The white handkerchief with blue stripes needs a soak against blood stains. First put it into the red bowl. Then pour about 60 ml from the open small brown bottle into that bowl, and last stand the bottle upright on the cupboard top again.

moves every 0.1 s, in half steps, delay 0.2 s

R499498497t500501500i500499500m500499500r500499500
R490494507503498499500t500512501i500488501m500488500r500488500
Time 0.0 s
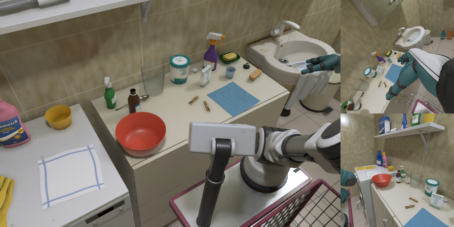C545 R620633442423554534553524581096t515488623i521606624m504606625r487607622e587595326

R477486525503496497500t500512501i500486501
R461480541506494496500t500512501i500488500m500488500r500489500
R449480553509492495500i500495500m500495500
R438482562509490495500t500501500i500499500m500500499r500496500
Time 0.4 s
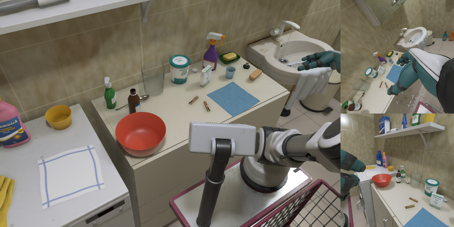C545 R616631446423555533551522583079t515499624i521593625m504595625r487595622e588594326

R429484568509490495500t500510500i500495500m500498500
R420488569511490494500t500501500i500499500m500499500
R415492564511490494500t500510500i500494500m500495500r500499500
R409494559511490496500t500497500i500502500m500498500
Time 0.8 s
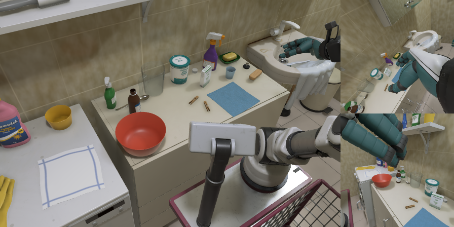C545 R602628461423556531546515588067t515507625i521587625m504591625r488591622e593591331

R406494551508490497500
R401494547508490497500
R401496542508492497500
R399498537508492497500
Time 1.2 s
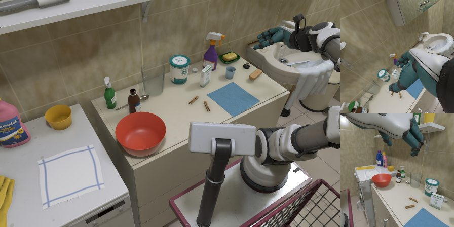C545 R581627474423557528539507592067t515506625i521588625m504589625r488590622e599587338

R396500533508490497500
R394502528507490499500
R395506522507492499500
R391510516507492499500
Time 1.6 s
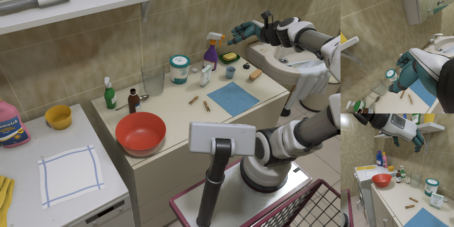C545 R561628481423558526533502594069t515505625i521589625m504589625r488590622e603582348

R394512510504492500500
R401514505504492500500
R408516499503494499500
R412516494503494499500
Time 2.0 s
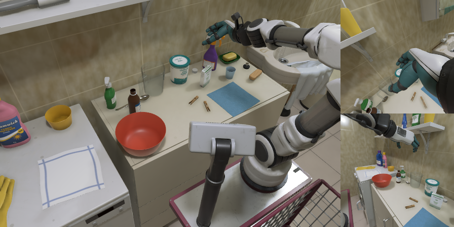C545 R535631486421558523526498597069t515505625i521589625m504589625r488590622e606577361

R407518488503492499500
R396522482503492499500
R396524476503492499500
R395528469501492498500
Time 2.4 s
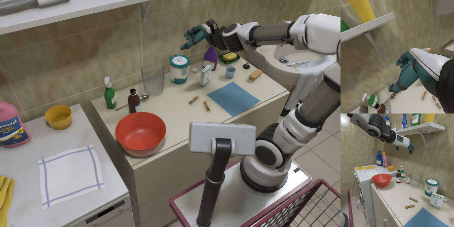C545 R517635485421558520521496598069t515505625i521589625m504589625r488590622e609574377

R400526464501494498500
R403526462502494496500
R400528458501492498500
R403530457499492497500
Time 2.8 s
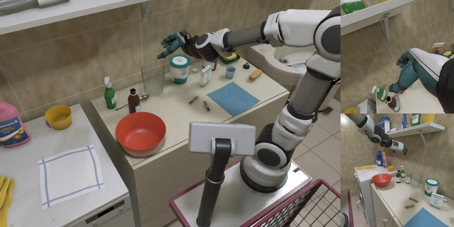C545 R492642478421560516516494599069t515505625i521589625m504589625r488590622e598572389

R404530455499494497500
R406530452499494497500
R408530451499494497500
R410532447500492496500
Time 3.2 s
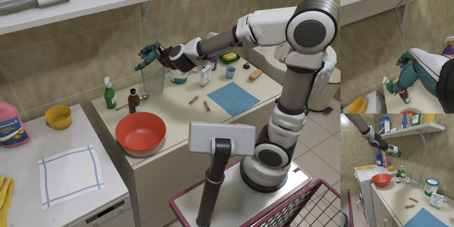C545 R473649470422561513511494599069t515505625i521589625m504589625r488590622e584572397

R412534442500492496500
R416536439498494495500
R423538433498494495500e429520505
R427540429499494493500
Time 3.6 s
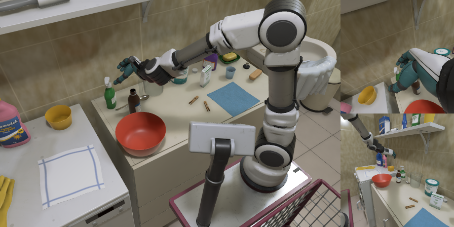C545 R451658456424564508506495600069t515505625i521589625m504589625r488590622e568574402

R433542425499494493500
R439542423499494493500
R443542418497494492500
R448544418498494490500
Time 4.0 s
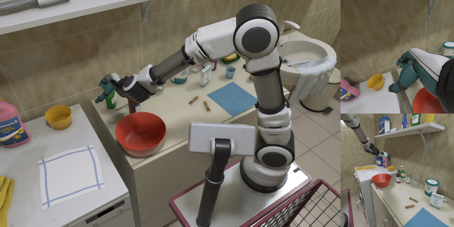C545 R437666443427568504502495600069t515505625i521589625m504589625r488590622e553579402

R450544417498496490500
R452546414498496490500
R454546415498494490500
R453546412498494490500
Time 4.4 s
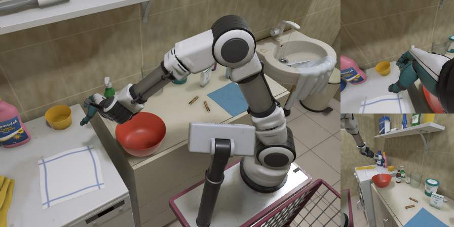C545 R424678422433574500497497600069t515505625i521589625m504589625r488590622e540585400

R455546413500494491500
R456542418500494491500
R462536430497496492500
R468532437498496495500
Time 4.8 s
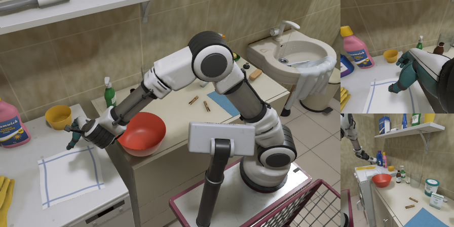C545 R414689403438579497493498600069t515505625i521589625m504589625r488590622e527594396

R475524453500496496500
R483516466500498496500
R491506481
hold
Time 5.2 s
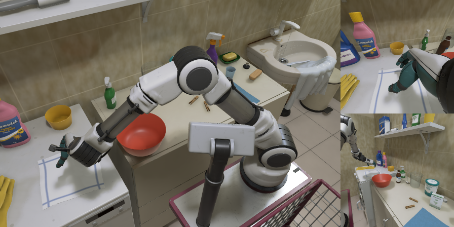C545 R408696391443582495490500600069t515505625i521589625m504589625r488590622e517602391

hold
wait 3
R504494500
hold
hold
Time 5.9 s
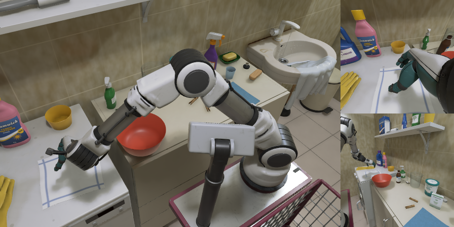C545 R407697389443582495490500600069t515505625i521589625m504589625r488590622e516603391

R503498499
R503504499501500494500
R500510500500500487500
R500516500500500480500
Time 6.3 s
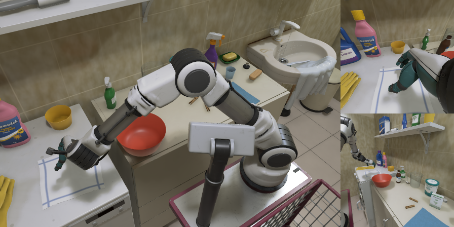C545 R407697389443582495490500600069t515505625i521589625m504589625r488590622e516603391

R500518500502500477500
R500522500504500473500
R499528502504500469500
R499528502502500468500
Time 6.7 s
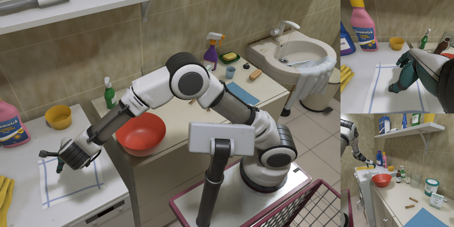C545 R407702390457590496490500600069t515505625i521589625m504589625r488590622e513607392

R499530502503500466500
R500528500504500469500
R500526500502500472500
R499524502503500475500
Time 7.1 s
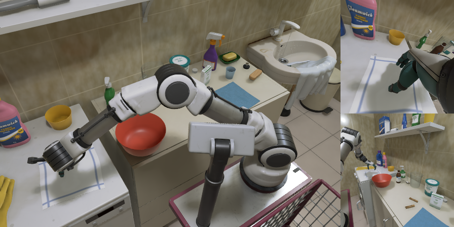C545 R408709390481598498490500600069t515505625i521589625m504589625r488590622e505616393

R502522501503500479500
R503524499501498489500
R502524501500498496500
R502516501501500498500
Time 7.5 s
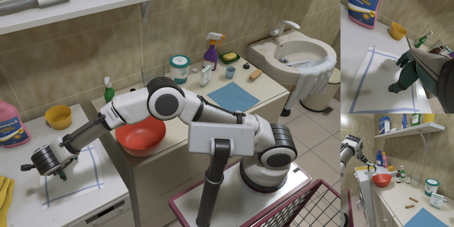C545 R408715391499600500490500600069t515505625i521589625m504589625r488590622e498627392

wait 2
R503496499
hold
R503502499
R503506499
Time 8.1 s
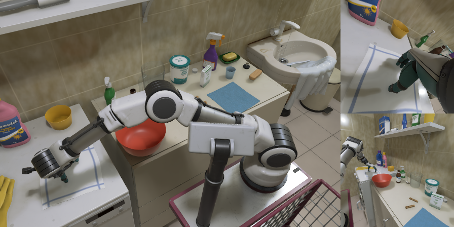C545 R408718391500600500490500600069t515505625i521589625m504589625r488590622e497630392

R503508499
R503508499
R503508499
R503508499
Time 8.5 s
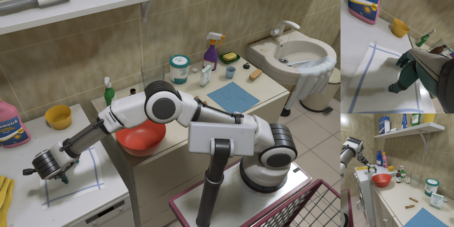C545 R408720391500600500490500600069t515505625i521589625m504589625r488590622e497630392

R501508498e499504493
R503496499
R503496499
hold
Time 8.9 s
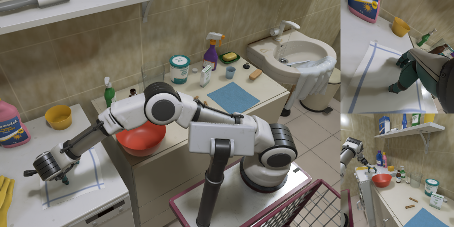C545 R408722391500600500490500600069t515505625i521589625m504589625r488590622e496631391

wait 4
R503502499m500501501
R503508499
hold
hold
Rt500503500i500495500m500495500r500495500
hold
Ri500495500r500495500
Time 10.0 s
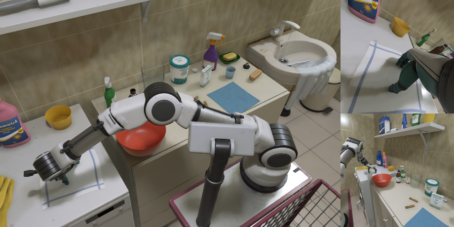C545 R408722391500600501490499600069t515504625i521589625m504589625r488590622e496631391

Rt501504500i500495500m500495501r500495500
Ri500495500r500495500
Rt500504500i500495500m500495500r500495500
Rt500505500i500495500m500495500r500495500
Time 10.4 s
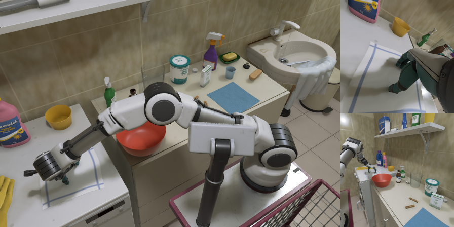C545 R408722391500600500490500600065t514505624i521584625m504585625r488584622e496631391

Ri500495500m500495500r500495500
Rt500505500i500495500m500496500r500495500
Rt500506500i500495500m500496500r500495500
Ri500495500m500496500r500495500
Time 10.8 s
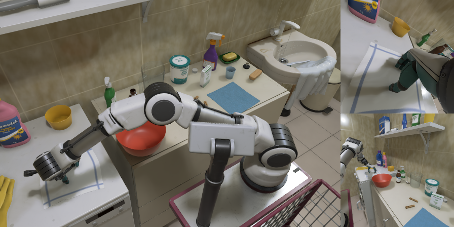C545 R408722391500600500490500600057t515507624i521579625m504580625r488578622e496631391

Rt501506500i500495500m500496500r500495500
Rt501506500i500495500m500496500r500495500
Rt501506500i500495500m500496500r500495500
Rt500506500i500495500m500496500r500495500
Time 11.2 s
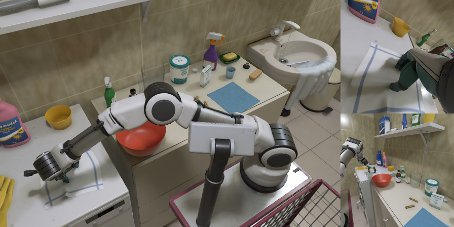C545 R408722391500600500490500600048t514511624i521574625m504574625r488570622e496631391

Rt500506500i500495500m500496500r500495500
Rt500506500i500495500m500496500r500495500
Rt500506500i500495500m500496500r500495500
Rt500506500i500495500m500496500r500495500
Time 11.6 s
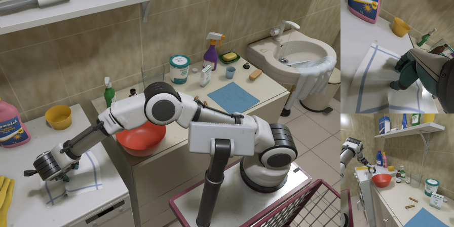C545 R408722391499600500490500600040t515515624i521570625m504570625r488565622e496631391

Rt501506500i500495500m500496500r500494500
R503508499t501506500i500495500m500496500r500494500
Rt501507500i500495500m500496500r500494500
Rt500507500i500495500m500496500r500494500
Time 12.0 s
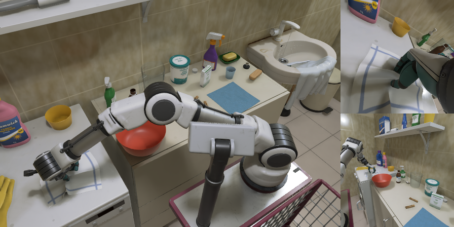C545 R408722391500600500490500600029t514520624i521563625m504564625r488557622e496631391

Rt500507500i500495500m500496500r500494500
Rt500507500i500495500m500496500
Rt501508500i500495500m500496500
Rt501508500i500495500m500495500
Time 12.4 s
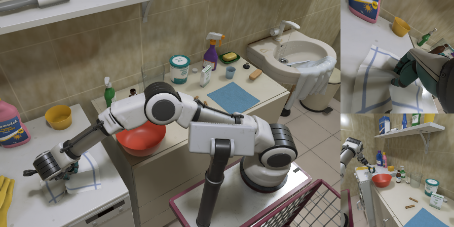C545 R408722391500600500490500599018t514525625i521557625m504559625r488550622e496631391

Rt501508499i500495499m500495500
Rt501508499i500494499m500495500
Rt500507500m500495500
Rt500502500m500495500
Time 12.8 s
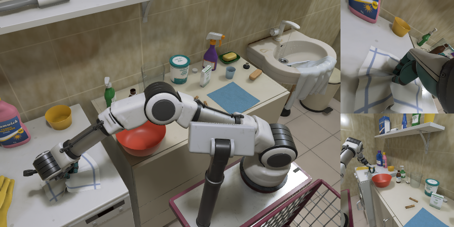C545 R408722390500600499490501599005t515532625i521551625m504554625r488547622e496631391

Rt501510498i500495499m500498499
Rt503526490i499486494m501493496
Rt505540481i497478489m501489494
Rt507543476i498475486m501488493
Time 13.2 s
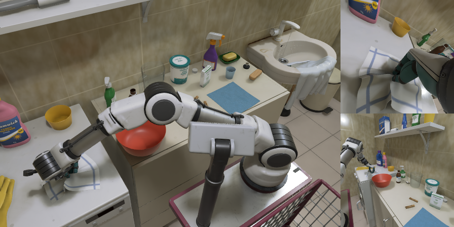C545 R408721391500600500490500600001t514534625i521549625m504550626r488547622e496631391

hold
R503508497m502488493
hold
Rm500486493
